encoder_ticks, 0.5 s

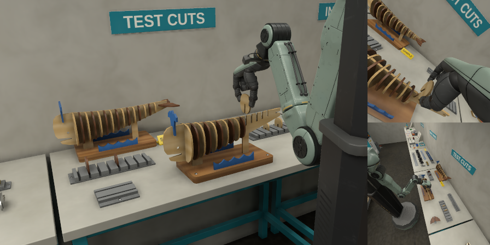R joints -15 9 137 5 -104 -10, 518 147 1025, 9 -3 -100, 90 43 7, 30, tips 20 22 148, 20 90 150, 8 53 76, -13 51 68. Torso joints 669. Base. Camera -574 341 1307, 95 2 -31, 1 -100 -5
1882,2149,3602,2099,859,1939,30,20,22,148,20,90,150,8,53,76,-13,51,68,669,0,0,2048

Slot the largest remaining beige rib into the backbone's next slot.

1880,2128,3583,2095,891,1942,16,23,48,142,23,65,144,8,54,75,-13,52,68,669,0,0,2048
